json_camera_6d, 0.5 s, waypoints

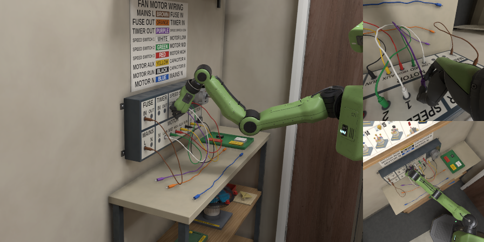R -31 -54 1646, -53 19 83, -27 89 -37, 8, tips 19 30 107, 18 63 108, 7 44 64, -10 43 57. Base. Camera 647, 2 -97 -25
{"arm": {"position": [-0.031, -0.054, 1.646], "rotation": [0.807, 0.419, 0.417, -0.269, 0.888, -0.373], "gripper": 0.008, "thumb": [0.019, 0.030, 0.107], "index": [0.018, 0.063, 0.108], "middle": [0.007, 0.044, 0.064], "ring": [-0.010, 0.043, 0.057]}, "base": [0.000, 0.000, 0.000]}

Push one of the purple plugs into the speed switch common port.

{"arm": {"position": [-0.027, -0.051, 1.646], "rotation": [0.807, 0.414, 0.421, -0.266, 0.892, -0.366], "gripper": 0.000, "thumb": [0.017, 0.036, 0.106], "index": [0.018, 0.058, 0.108], "middle": [0.006, 0.044, 0.074], "ring": [-0.010, 0.040, 0.065]}, "base": [0.000, 0.000, 0.000]}
